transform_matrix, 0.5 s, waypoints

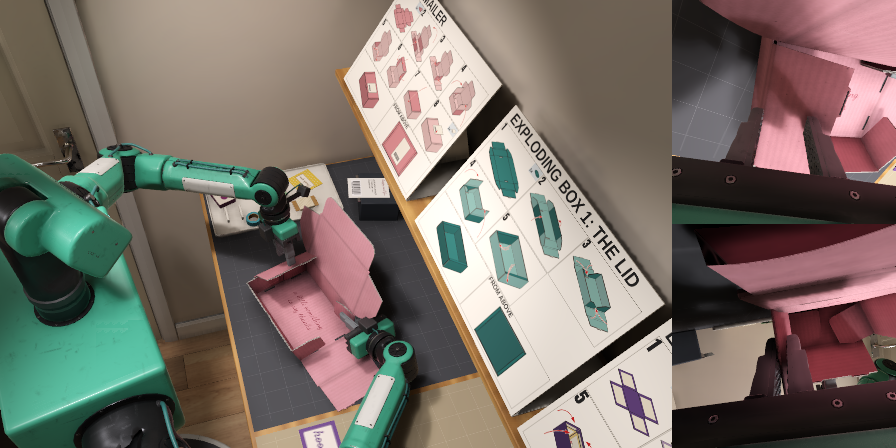R 582 97 39, -12 93 -34, -99 -12 0, 7. L 502 273 121, 6 -23 -97, 12 -96 24, 39. Base. Camera 141 -590 1335, 32 56 -76, 89 -46 4
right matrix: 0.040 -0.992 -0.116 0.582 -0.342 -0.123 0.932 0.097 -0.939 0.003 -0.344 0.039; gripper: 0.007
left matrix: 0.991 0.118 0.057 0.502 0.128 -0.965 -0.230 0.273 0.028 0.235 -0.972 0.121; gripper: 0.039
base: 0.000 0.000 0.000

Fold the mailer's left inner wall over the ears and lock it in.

right matrix: 0.040 -0.993 -0.115 0.580 -0.369 -0.122 0.921 0.100 -0.929 0.006 -0.371 0.028; gripper: 0.000
left matrix: 0.970 0.123 0.208 0.500 0.123 -0.992 0.010 0.271 0.207 0.016 -0.978 0.101; gripper: 0.066
